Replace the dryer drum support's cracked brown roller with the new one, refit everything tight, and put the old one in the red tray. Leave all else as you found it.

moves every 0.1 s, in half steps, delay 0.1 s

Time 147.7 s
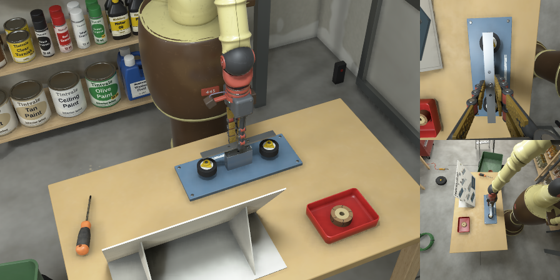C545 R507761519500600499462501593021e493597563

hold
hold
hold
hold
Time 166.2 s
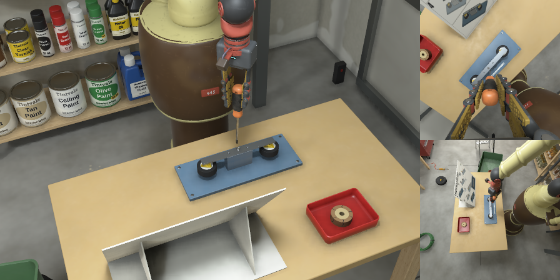C545 R506725521500600500406500533031e484579591

R502498496500436500500
R500498498500462500500
hold
hold
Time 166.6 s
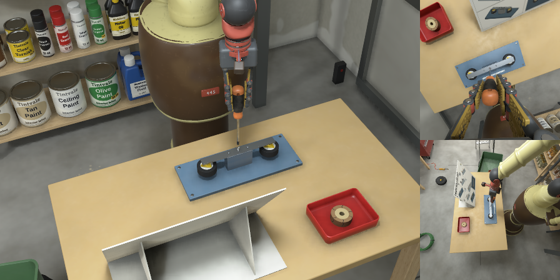C545 R507726521500600500400500495031e485580590

hold
hold
R498500496500500500490
R498504492
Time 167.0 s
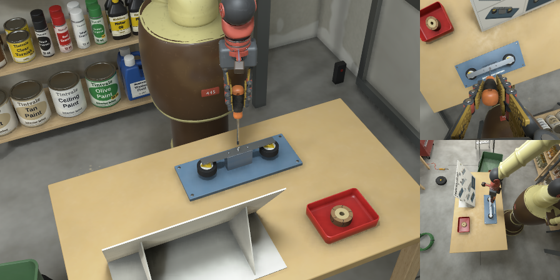C545 R507726521500600500400500495031e485580590

R498506494
R498506500
R498506502
R498506504498502498500
